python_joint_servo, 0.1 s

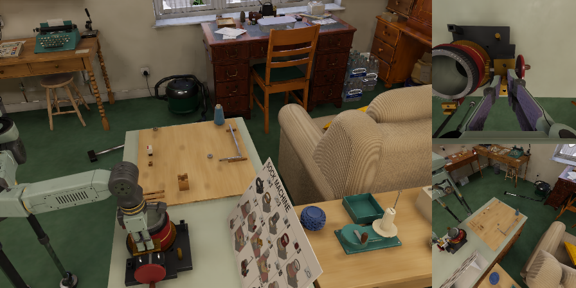R joints 78 101 -85 73 -81 96 -4, 698 -396 151, 4 0 -100, 0 -100 0, 12. Torso joints 610. Base. Camera 839 -1047 942, 10 80 -59, 98 -17 -5
arm.servo_j([1.354, 1.768, -1.487, 1.266, -1.407, 1.673, -0.067])
arm.gripper.move(0.012)
torso.move(0.610)
base.move(0.000, 0.000, 0.000)

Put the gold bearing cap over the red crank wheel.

arm.servo_j([1.340, 1.739, -1.518, 1.252, -1.421, 1.664, -0.074])
arm.gripper.move(0.000)
